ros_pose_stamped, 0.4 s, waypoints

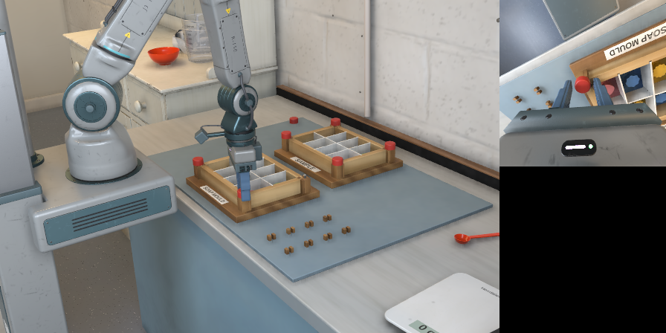R 345 -106 75, 0 0 -100, 35 94 0, 39. Base. Camera -344 -1343 742, 46 80 -39, 85 -52 -5
pose: {position: {x: 0.3450, y: -0.1059, z: 0.0750}, orientation: {x: 0.179, y: 0.984, z: -0.001, w: 0.001}}
gripper: {position: 0.0391}
base: {forward: 0.0000, left: 0.0000, turn_left: 0.000}

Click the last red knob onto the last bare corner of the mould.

pose: {position: {x: 0.3441, y: -0.1056, z: 0.0848}, orientation: {x: 0.179, y: 0.984, z: -0.002, w: -0.001}}
gripper: {position: 0.0403}
